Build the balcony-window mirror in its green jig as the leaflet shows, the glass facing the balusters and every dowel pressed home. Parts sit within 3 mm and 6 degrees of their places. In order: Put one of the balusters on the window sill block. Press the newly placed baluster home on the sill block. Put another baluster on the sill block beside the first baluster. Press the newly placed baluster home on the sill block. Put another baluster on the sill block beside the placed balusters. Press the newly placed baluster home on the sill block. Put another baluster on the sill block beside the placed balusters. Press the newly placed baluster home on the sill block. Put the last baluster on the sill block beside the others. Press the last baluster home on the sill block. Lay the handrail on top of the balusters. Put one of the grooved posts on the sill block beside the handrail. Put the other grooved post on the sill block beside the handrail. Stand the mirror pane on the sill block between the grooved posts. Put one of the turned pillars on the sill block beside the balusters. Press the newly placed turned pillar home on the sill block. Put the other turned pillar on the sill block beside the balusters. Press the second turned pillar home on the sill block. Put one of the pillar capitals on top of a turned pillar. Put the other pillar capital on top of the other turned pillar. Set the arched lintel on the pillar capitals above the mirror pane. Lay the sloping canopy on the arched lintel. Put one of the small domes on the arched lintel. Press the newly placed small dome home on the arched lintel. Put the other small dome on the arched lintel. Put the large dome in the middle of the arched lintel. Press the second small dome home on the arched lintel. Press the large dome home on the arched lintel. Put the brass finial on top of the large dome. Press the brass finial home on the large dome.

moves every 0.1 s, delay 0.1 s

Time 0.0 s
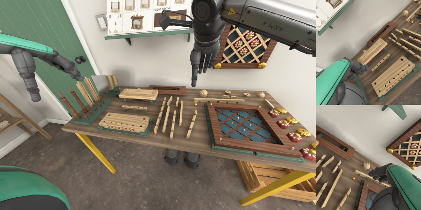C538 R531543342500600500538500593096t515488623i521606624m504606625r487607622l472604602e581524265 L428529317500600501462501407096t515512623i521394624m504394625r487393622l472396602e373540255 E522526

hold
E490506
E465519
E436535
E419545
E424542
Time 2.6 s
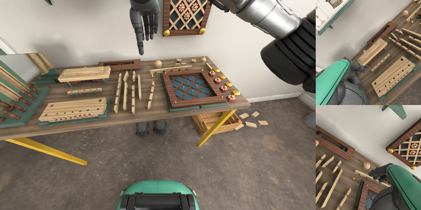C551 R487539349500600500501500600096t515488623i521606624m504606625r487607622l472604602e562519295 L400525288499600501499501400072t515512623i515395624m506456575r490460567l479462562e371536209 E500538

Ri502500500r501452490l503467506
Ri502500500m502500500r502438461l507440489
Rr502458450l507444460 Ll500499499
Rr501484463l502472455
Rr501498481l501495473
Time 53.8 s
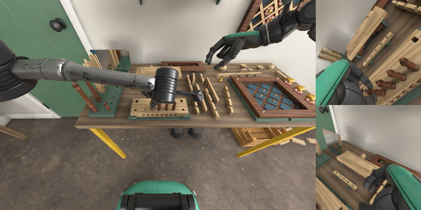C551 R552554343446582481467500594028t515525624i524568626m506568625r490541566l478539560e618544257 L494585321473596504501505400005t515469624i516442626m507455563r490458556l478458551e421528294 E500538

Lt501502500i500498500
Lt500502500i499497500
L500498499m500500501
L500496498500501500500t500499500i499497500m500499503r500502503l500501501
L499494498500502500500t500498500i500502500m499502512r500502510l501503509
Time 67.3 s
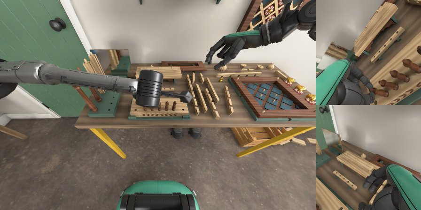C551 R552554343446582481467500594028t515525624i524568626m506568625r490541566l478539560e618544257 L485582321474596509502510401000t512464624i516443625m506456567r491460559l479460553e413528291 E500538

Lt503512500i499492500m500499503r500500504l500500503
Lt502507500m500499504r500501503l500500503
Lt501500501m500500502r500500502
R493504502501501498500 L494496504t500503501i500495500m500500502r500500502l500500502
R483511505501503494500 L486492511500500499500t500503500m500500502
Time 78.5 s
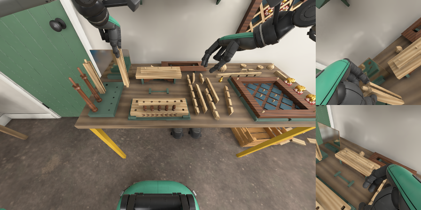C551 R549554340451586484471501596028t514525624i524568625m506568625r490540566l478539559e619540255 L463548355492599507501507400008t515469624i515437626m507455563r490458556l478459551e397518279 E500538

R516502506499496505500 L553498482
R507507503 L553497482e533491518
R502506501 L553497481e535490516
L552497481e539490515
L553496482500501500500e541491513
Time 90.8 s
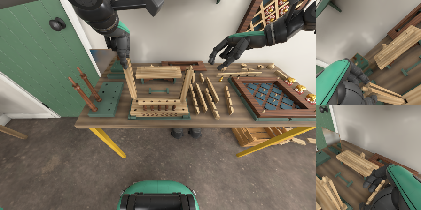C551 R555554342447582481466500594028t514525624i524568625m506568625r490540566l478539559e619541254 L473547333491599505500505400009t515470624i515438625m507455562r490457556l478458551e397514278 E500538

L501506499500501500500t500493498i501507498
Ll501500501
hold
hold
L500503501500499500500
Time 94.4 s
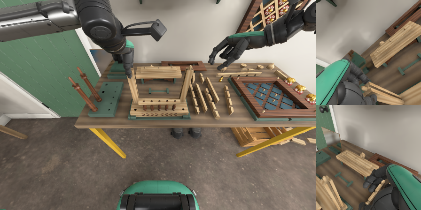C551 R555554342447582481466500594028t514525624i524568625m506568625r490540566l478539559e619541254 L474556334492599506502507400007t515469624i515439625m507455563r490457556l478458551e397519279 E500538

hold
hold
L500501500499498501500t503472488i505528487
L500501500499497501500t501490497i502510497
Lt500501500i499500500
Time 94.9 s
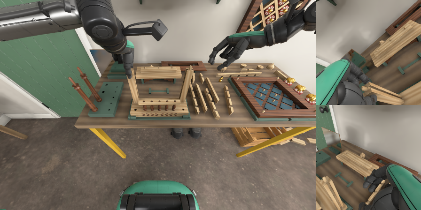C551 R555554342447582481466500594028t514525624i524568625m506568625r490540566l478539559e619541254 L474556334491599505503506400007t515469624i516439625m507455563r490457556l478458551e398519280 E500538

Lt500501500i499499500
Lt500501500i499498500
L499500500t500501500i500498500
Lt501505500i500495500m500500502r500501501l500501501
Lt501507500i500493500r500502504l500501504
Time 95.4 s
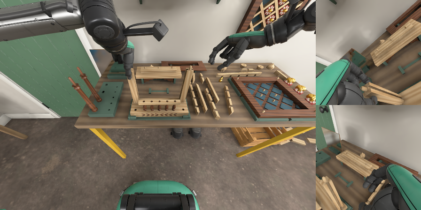C551 R555554342447582481466500594028t514525624i524568625m506568625r490540566l478539559e619541254 L474556334491599505504506400012t515473624i515436625m507455563r490457556l478459551e398518280 E500538

Lm500501507r500501503l500501503
Lt500502500m500500506r500501507l501501506
Lm500500506
Lm499501505l501501504
Lr500500502
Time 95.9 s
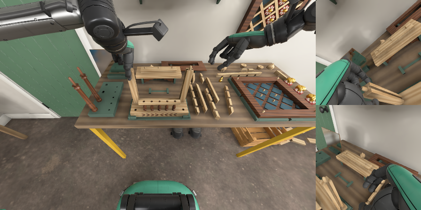C551 R555554342447582481466500594028t514525624i524568625m506568625r490540566l478539559e619541254 L474556334491599505504506400021t515478624i515429625m506456571r490460565l479461559e398518280 E500538

Lm500500503
L500495500m500500503
L500487500
L500479500
L500475499m500499500
L500477499m500499499
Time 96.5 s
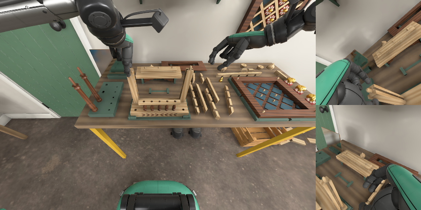C551 R555554342447582481466500594028t514525624i524568625m506568625r490540566l478539559e619541254 L474550334491599505504506400020t515478624i515429625m506457575r490460566l479461559e399516280 E500538

L501482500
L501490500
L500495500
hold
hold
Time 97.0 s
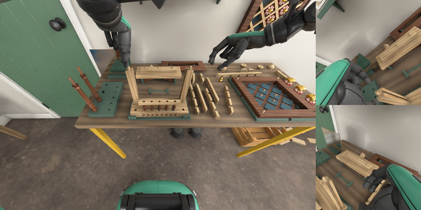C551 R555554342447582481466500594028t514525624i524568625m506568625r490540566l478539559e619541254 L474544334491599505504506400021t515478624i515429625m506456574r490460566l479461559e400514280 E500538

hold
Lt500501501i500498501m500500501
Lt500508502i500490502m500500511r499500503l500500501
Lt500520502i502479501m499490532r499499525l501502514
Lt500528499i503476499m497461546r497474551l499491538
Lt500525497i504478497m497441537r497444550l493459546
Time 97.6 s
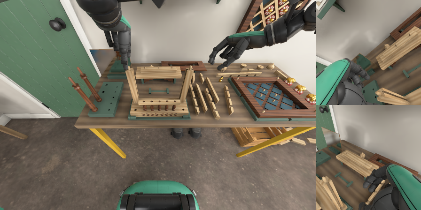C551 R555554342447582481466500594028t514525624i524568625m506568625r490540566l478539559e619541254 L474544334491599505504506400045t515492627i516412627m505452598r490461582l480464569e400514280 E500538

Li504486497m499450517r499443528l491438528
Lm500476501r500464505l495450505
Lm501491499r500482498l499473493
Lr500490498l501490495
hold
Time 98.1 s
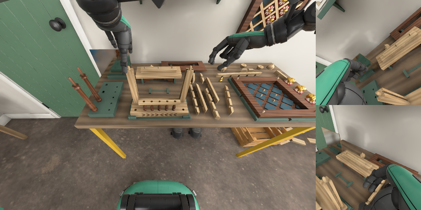C551 R555554342447582481466500594028t514525624i524568625m506568625r490540566l478539559e619541254 L474544334491599505504506400096t515512623i521394624m504395625r487397622l472400605e400514280 E500538

Lr500498500
hold
L497501505t500490501i500510501m500506500r500507500l500504502
L491502514500500499500t500484501i500515501m500511500r500512500l500509505e494501496
L483505525t500485501i500514501m500512500r500511500
L476506535500501499500t500488500i500512500m500512500r500512500l500506503
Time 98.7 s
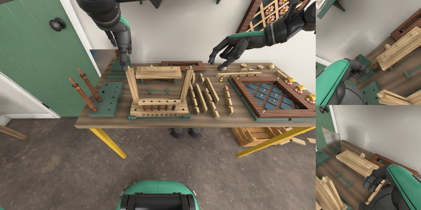C551 R555554342447582481466500594028t514525624i524568625m506568625r490540566l478539559e619541254 L472544336491599505504506400086t515503624i521404625m504400625r488400622l472400605e399514279 E500538

L472508541499501498500t500487500i500512500m500512500r500512500l500508503
L471508544499501498500t500487500i500511500m500512500r500512500l500510502
L471508544500501498500t500488500i500512500m500512500r500512500l500510501e499507501
L471509544501501498500t500490500i500512500m500512500r500512500l500511500e501505502
L471508544501501498500t500491500i500511500m500512500r500512500l500512500
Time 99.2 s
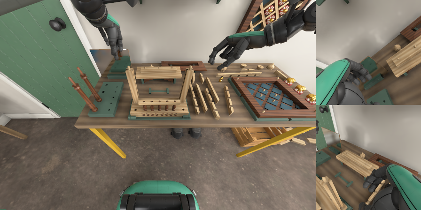C551 R555554342447582481466500594028t514525624i524568625m506568625r490540566l478539559e619541254 L459548357494600503503503400047t515483624i521423625m504419625r488419622l472415609e397519279 E500538

L471508544500501499500t500493500i500505500m500511500r500507500l500512500
L471508544500501499500t500498500i500503500m500505500r500505500l500505500
L472508543500501498500t500501500m500501500r500504500l500504500
L474507540501501498500t500494498i500505499m500502499r500503500
L478506534501501499500t500498500i501500500m500501500
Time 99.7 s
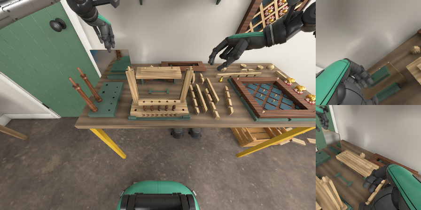C551 R555554342447582481466500594028t514525624i524568625m506568625r490540566l478539559e619541254 L444553381497600502501502400027t515475624i521434625m504432625r488432622l472429609e402522284 E500538

L483504526t500495499i500502499m500502499
L489503518501500499500t501490497i500505498m500503499
L494501511t500501500i500499500m500500501
Lm500499501
Lt499507502
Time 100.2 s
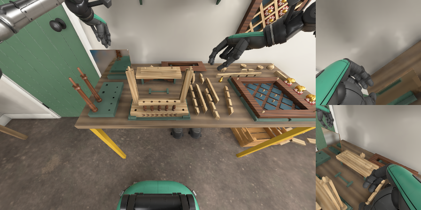C551 R555554342447582481466500594028t514525624i524568625m506568625r490540566l478539559e619541254 L436555394500600502500502400017t516468623i521437624m504434625r488433622l472431609e411524289 E500538

hold
hold
hold
L500508499500501499500
L499517498501501499500e491505496
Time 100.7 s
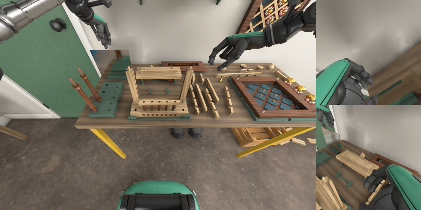C551 R555554342447582481466500594028t514525624i524568625m506568625r490540566l478539559e619541254 L436556394500600503499503400024t515473624i521434625m504434625r488433622l472431609e410525289 E500538

L499523498501501499500
L500522499
L501519499500500499500
L500514499t500497500i500501500m500503500r500503500l500503500
L500508500t500495500i500504500m500505500r500505500l500505500
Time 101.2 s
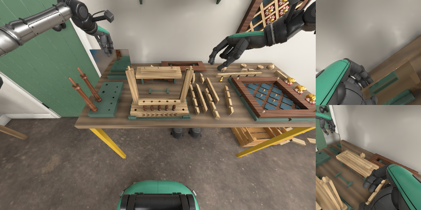C551 R555554342447582481466500594028t514525624i524568625m506568625r490540566l478539559e619541254 L436566393501600503499503400024t515473624i521434625m504434625r488433622l472431609e407528287 E500538

L500503500m500505500r500505500l500505500
L500501500t500496500i500504500m500505500r500505500l501506500
Lt500496500i500504500m500505500r500505500l501506500
Li500504500m500506500r500505500l500505500
Lt500496500i500504500m500506499r500506500l500505500
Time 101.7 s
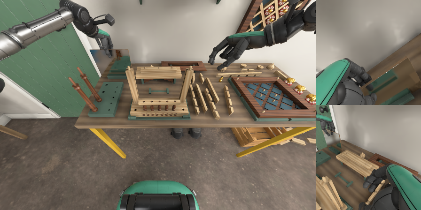C551 R555554342447582481466500594028t514525624i524568625m506568625r490540566l478539559e619541254 L436568393501600503499503400010t515466624i521440625m504442626r488442622l473440609e407529287 E500538

Lt500496500i500504500m500506499r500506500l500505500
Lt500496500i500504500m500505500r500505500l500505500
Lt500501500i500504500m500499500r500501500
Li500505500
Lt501491498i500502499m500503499r500502499l500504500
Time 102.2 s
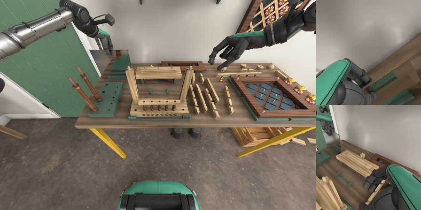C551 R555554342447582481466500594028t514525624i524568625m506568625r490540566l478539559e619541254 L436567393501600503499503400004t515465625i521446625m504446626r487447622l472446609e407529287 E500538

Lt502476491i499509495m500508497r501504498
Lt504464483i498515492m501511495r501505498l501503499
Lt505462479i498518491m501511494r501506497l502503499
L500492500
L500480500t505463480
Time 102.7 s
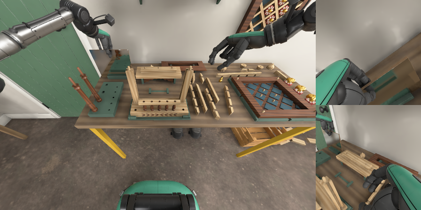C551 R555554342447582481466500594028t514525624i524568625m506568625r490540566l478539559e619541254 L436568393501600503498503400000t515462624i520448624m505448625r488448622l472448610e407529287 E500538

L504465497m500511494
L510453490501500500500l501504499
L520453481501501500500e495480494
L529462473501501500500r500502499l499500500e492483493
L535471467500502500500e491487492
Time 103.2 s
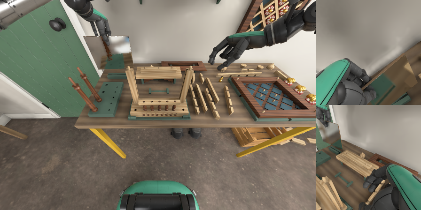C551 R555554342447582481466500594028t514525624i524568625m506568625r490540566l478539559e619541254 L441549388501600504497505400000t516461624i522447625m503449625r488450620l473452609e406522286 E500538

L537473466500502500500e493488492
L537472465501502500500e496486494
L537472465501502499500
L537473465500502499500
L538473465500502500500
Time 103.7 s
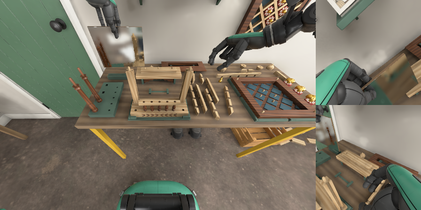C551 R555554342447582481466500594028t514525624i524568625m506568625r490540566l478539559e619541254 L462534368502600507494507400000t516461624i522447625m503449625r487450621l472451609e403515283 E500538

L538472465500503500500
L538472465501503500500
L538472465t502464480i497519490m502511494e512481500
L537473465500502500500
L537472465500502500500
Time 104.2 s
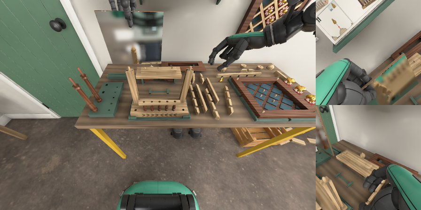C551 R555554342447582481466500594028t514525624i524568625m506568625r490540566l478539559e619541254 L480521351502600508491508401000t516461624i522447625m502449625r487450621l472451609e407508283 E500538

L537472466501503500500
L534475468
L530479472500502500500
L522487479
L512500488500501500500e505496500
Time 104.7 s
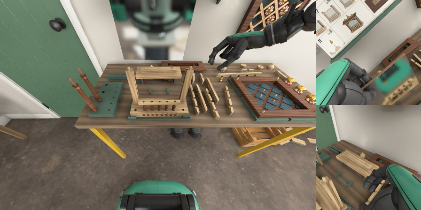C551 R555554342447582481466500594028t514525624i524568625m506568625r490540566l478539559e619541254 L497509335502600509486509401000t516461624i523447625m502449625r487450621l472451609e417499284 E500538

L504506495e499499499
L501504499t501464480m503512493r500501500
hold
hold
Li497519490m500511494r501503499l501500500
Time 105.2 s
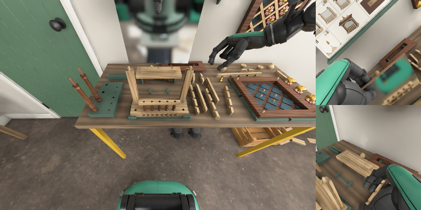C551 R555554342447582481466500594028t514525624i524568625m506568625r490540566l478539559e619541254 L500511333502600509486509401000t516461624i523447625m506449625r487449621l472451609e419498284 E500538

hold
L499500499500500499500
L499503500498499497500
L499506501495498496500
L499508501
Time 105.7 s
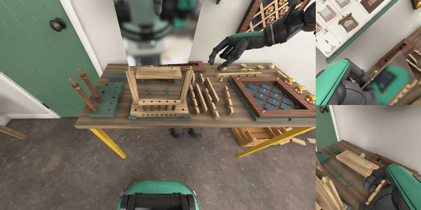C551 R555554342447582481466500594028t514525624i524568625m506568625r490540566l478539559e619541254 L500512333504600507487508401000t517461624i520446625m506449625r488451621l473451609e418499284 E500538

L500508500498499499500
hold
hold
Lt500465481i500521490r500501500
hold
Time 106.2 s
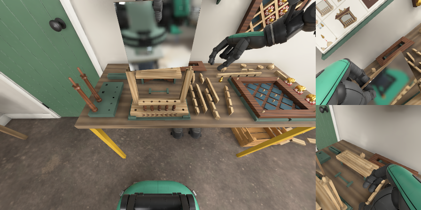C551 R555554342447582481466500594028t514525624i524568625m506568625r490540566l478539559e619541254 L500515333506600504489505401000t516461624i520446625m506449625r488451621l473451609e418501285 E500538

hold
L500493500501502500500
L500488499501505500500
L500489499502506500500
L500494499502507500500
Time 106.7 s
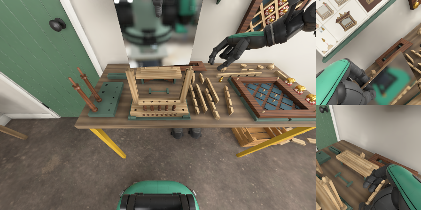C551 R555554342447582481466500594028t514525624i524568625m506568625r490540566l478539559e619541254 L500512333506600505484506401000t516461624i520446625m506449625r488451621l473451609e417500285 E500538

hold
Lt499465481
hold
hold
hold
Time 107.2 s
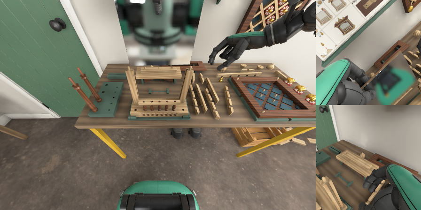C551 R555554342447582481466500594028t514525624i524568625m506568625r490540566l478539559e619541254 L500512333506600506479507402000t516461624i520446625m506449625r488451621l473451609e416501284 E500538

hold
hold
L500499499
hold
hold
